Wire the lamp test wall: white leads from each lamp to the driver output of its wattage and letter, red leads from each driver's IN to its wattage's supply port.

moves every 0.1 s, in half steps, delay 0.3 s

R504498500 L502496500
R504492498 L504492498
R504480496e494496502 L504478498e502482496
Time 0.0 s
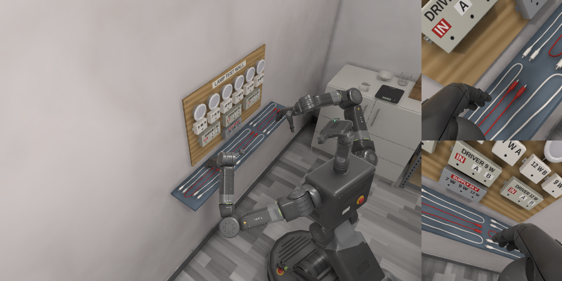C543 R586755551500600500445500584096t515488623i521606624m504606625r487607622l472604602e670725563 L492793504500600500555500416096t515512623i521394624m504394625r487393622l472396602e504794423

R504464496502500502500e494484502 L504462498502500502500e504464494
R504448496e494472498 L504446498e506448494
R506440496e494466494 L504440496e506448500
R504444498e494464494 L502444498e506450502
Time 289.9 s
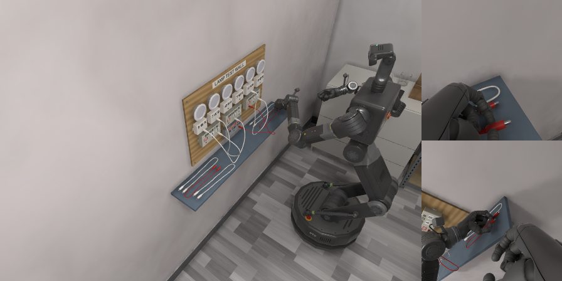C543 R673786655430506429434533567009t518530607i518564608m507543574r490541566l478539560e786794629 L611814667529590532574500433000t518465606i520445608m507456564r490459558l479459552e611789558

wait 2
L491494486500494496500
L480486465500486490500
L465476434501474480500
L452468406501462472500e479516429
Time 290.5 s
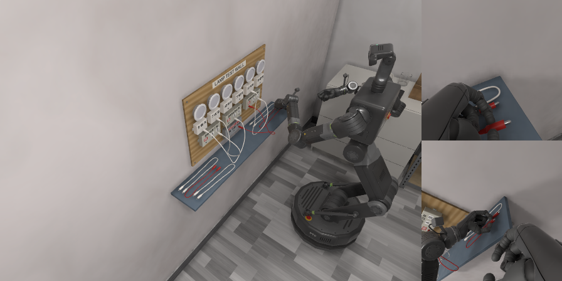C543 R673786655430506429434533567009t518530607i518564608m507543574r490541566l478539560e786794629 L611813667529590532574500433001t518465606i520445608m507455563r490457556l478458551e611789558

L443460389502454466500t501490495i500509494
L437456381502450464500t502488494i501511493
L453444392502450462500t502486492i502513492
L474428411502450462500t502485491i503514491
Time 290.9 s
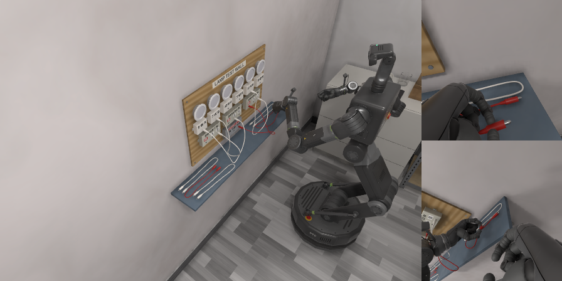C543 R673786655430506429434533567009t518530607i518564608m507543574r490541566l478539560e786794629 L604808654534586539585490448001t518465606i520445608m507455562r490457556l478458551e609791549

L479430423502450464500t502483490i504516489
L462452418502450464500t502481488i504518487
L436482407502450462500e496504448
L417500396502450462500t502480488i504519487
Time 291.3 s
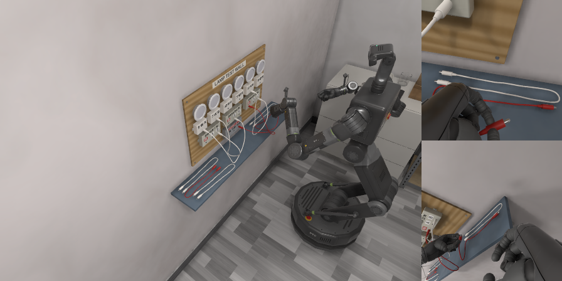C543 R673786655430506429434533568009t518530607i518564608m507543574r490541566l478539560e786794629 L597796635538576553592469478000t519465606i519445608m507455562r490457556l478458551e607794537

L409508392502450462500
L409510392502450462500t501484491i504516490
L411510394502450464500t501487493i503513492
L411510396502450464500t500488494i502512493e493488438
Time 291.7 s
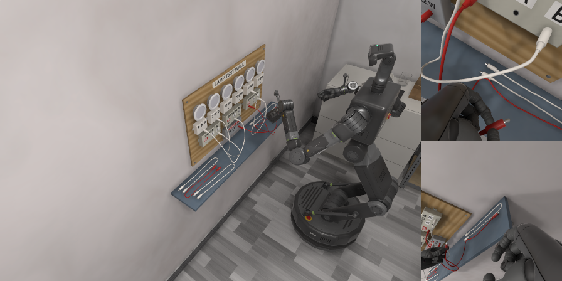C543 R673786655430506429434533567009t518530607i518564608m507543574r490541566l478539560e786794629 L584792617535566567585447507000t519465606i519445608m507455562r490457556l478458551e607795528

L411510396502452464500t500489494e485474431
L408510398502452464500t500490495i502511494e477460423
L410508418499458470500e474462449
L408506452499468478500e471466487
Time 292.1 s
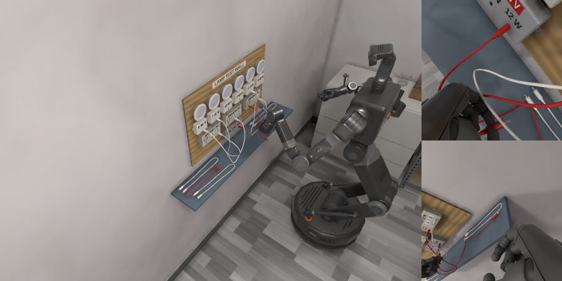C543 R673786655430506429434533567009t518530607i518564608m507543574r490541566l478539560e786794629 L567794597526557578562428531000t518465606i520445608m507455562r490457556l478458551e607795516

L408502490501482488500
L409500520
L417500524t502487493i503513492
L427498511t502485492i503515491
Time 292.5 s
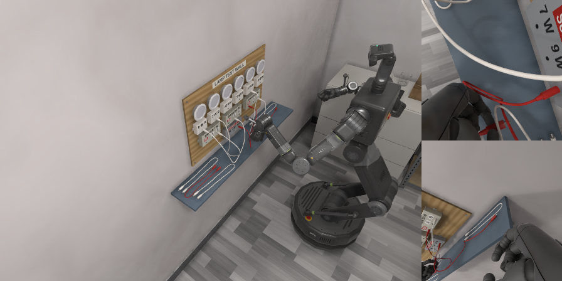C543 R673786655430506429434533568009t518530607i518564608m507543574r490541566l478539560e786794628 L549795583515552584538418543000t517465607i519445609m507455562r490457556l478458551e603788506

L438500493t502487493i503513492
L447500484t502488494i503512493
L459500484t502489494i503511493
Lt502486493i503512492
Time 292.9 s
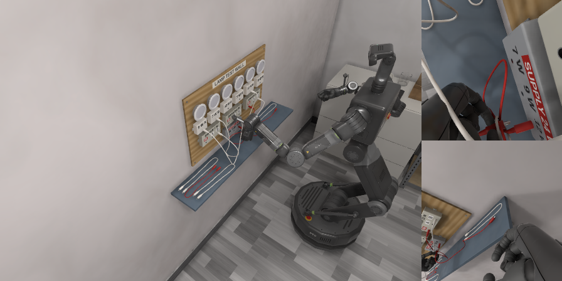C543 R673786655430506429434533568009t518530607i518564608m507543574r490541566l478539560e786794628 L534795586515552584537418544000t517465607i519446609m507455562r490457556l478458551e596782514

Lt503484491i504514490
Lt503482489i504516488
Lt503480488i504518487
Lt504477485i505520484
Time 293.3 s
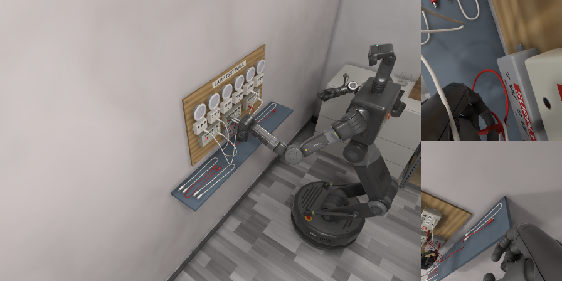C543 R673786655430506429434533568009t518530607i518564608m507543574r490541566l478539560e786794628 L528795584515552584537418544001t516466607i519446609m507455562r490457556l478458551e593778516

hold
hold
hold
hold
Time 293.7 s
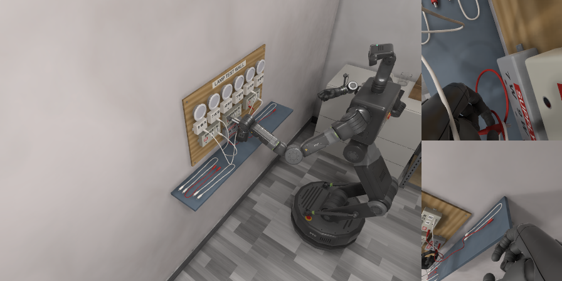C543 R673786655430506429434533568009t518530607i518564608m507543574r490541566l478539560e786794628 L528795584515552584537418544001t516466607i519446609m507455562r490457556l478458551e593778516

hold
L518502495494506496500
L540502494490512492500
L558502491487518487500
L566500491485522485500e497492480
L571498487481528483500e489476471
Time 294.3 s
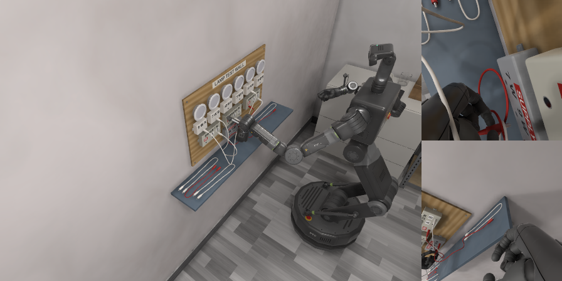C543 R673786655430506429434533568009t518530607i518564608m507543574r490541566l478539560e786794628 L529795584516552584537418544001t517466607i519446609m507455562r490457556l478458551e593778516

L571496481479532483500e484464465
L567500475477536483500e481458467
L559504471475540487500e481454469
L541506474478546499500e483454473
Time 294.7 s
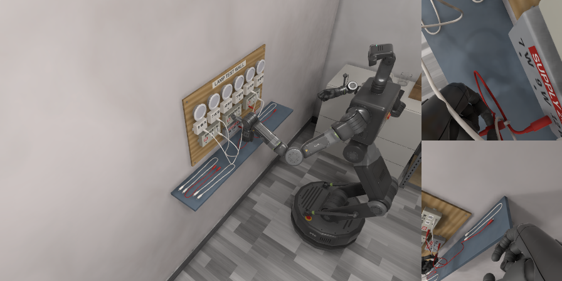C543 R673786655430506429434533567009t518530607i518564608m507543574r490541566l478539560e786794628 L541796581531558575536420547000t517465607i519446609m507455562r490457556l478458551e593777512

L523506479481552511500e485452475
L513506483485556519500t503479487i505519485e485452477
L511506482485556521500t502484491i503516489m500500499r500499499e489462481
L511508482485556521500t501488494i502512493l500500499e495478486
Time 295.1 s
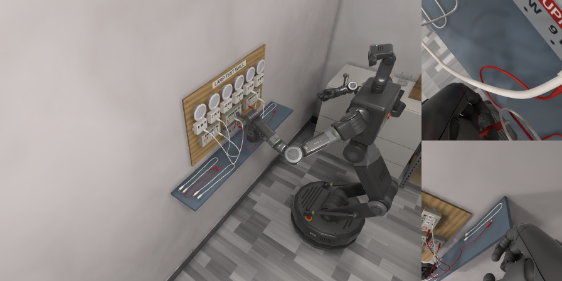C543 R673786655430506429434533568009t518530607i518564608m507543574r490541566l478539560e786794629 L553797576552566554543425550000t517465607i519446609m507455562r490457556l478458551e590768506

L509508482485554521500t501489494i502511493
L507508482487554521500
L507508482487552521500t502488494m500500501r500500501l501500501
L507506486489542518500
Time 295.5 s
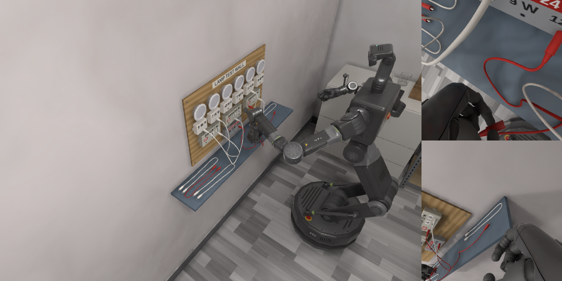C543 R673786655430506429434533568009t518530607i518564608m507543574r490541566l478539560e786794629 L556799571558577526569437536000t517465607i520446609m507455562r490456555l478458551e587761503

L504504490491530512500
L502502496496518506500
hold
hold
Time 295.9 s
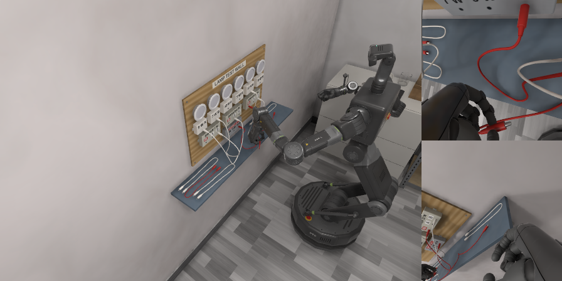C543 R673786655430506429434533568009t518530607i518564608m507543574r490541566l478539560e786794629 L557801566551586500585450514000t517466607i521446609m507455562r490456556l478458551e588760500

hold
hold
hold
L502500502
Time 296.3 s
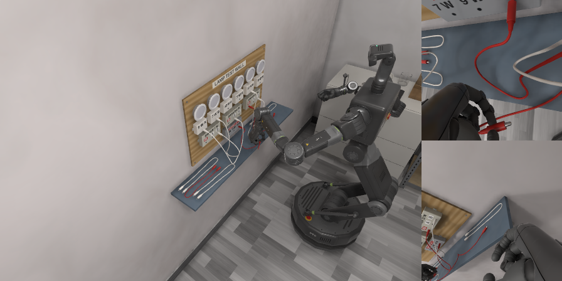C543 R673786655430506429434533568009t518530607i518564608m507543574r490541566l478539560e786794629 L557801566548587494587452508000t517466607i521446609m507455562r490456556l478458551e588760500

hold
hold
Lt503488494
hold
hold
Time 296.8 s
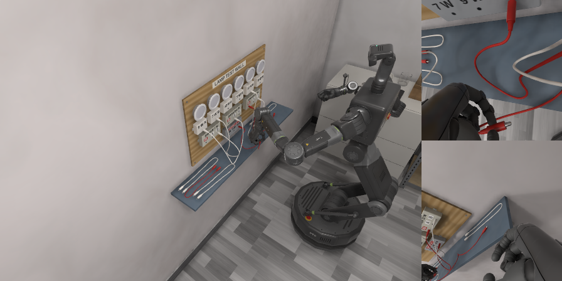C543 R673786655430506429434533568009t518530607i518564608m507543574r490541566l478539560e786794629 L557802566549587495587452509000t517466607i521446609m507455562r490456556l478458551e588760500

hold
L498494500504490498500
L496490500510480496500
L492486500518466495500
